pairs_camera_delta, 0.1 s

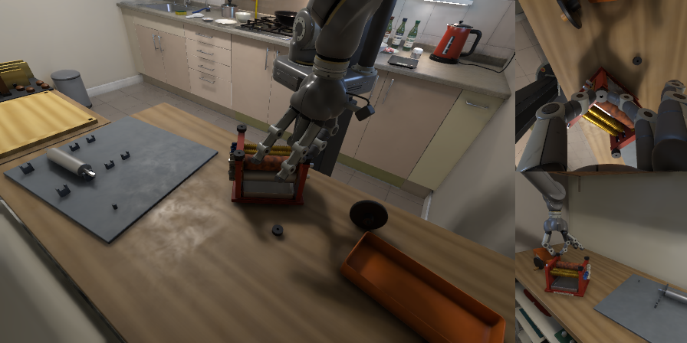R 115 -44 554, -7 76 65, -79 36 -50, 17, tips 0 -21 175, 30 113 167, 0 20 177, -30 126 155. Base. Camera 480, 7 -76 -65

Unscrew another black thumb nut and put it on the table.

position x=+0 y=-1 z=-1 rotation rx=+1.9 ry=-19.1 rz=-16.8 grip=-15 thumb thumb_x=+0 thumb_y=+27 thumb_z=-13 index index_x=+0 index_y=+4 index_z=-3 middle middle_x=+0 middle_y=-39 middle_z=-22 ring ring_x=+0 ring_y=+0 ring_z=+0 | base forward=+0 left=+0 turn_left=+0.0
